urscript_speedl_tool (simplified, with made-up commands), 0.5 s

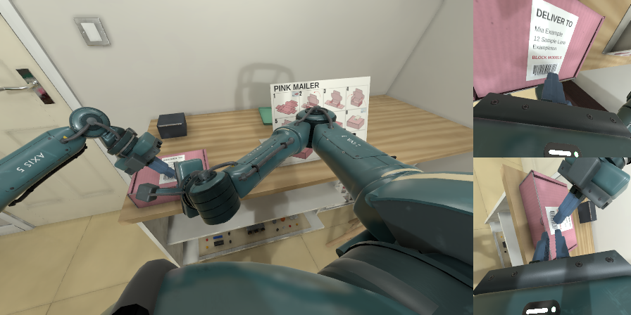R -145 320 263, -55 57 61, -16 -79 59, 13. L -197 344 316, 57 82 8, 80 -57 21, 0. Base. Head -25 42. Camera 1242, 0 67 74, 100 0 0

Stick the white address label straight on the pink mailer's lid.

right: speedl(in_tool([-0.007, 0.005, -0.005, 0.05, 0.00, 0.01]), a=5)
right: rq_move(225)
left: speedl(in_tool([-0.004, 0.001, -0.039, 0.03, 0.00, 0.00]), a=5)
left: rq_move(255)
set_base([0.000, 0.000, 0.000])
set_head([0.00, 0.00])
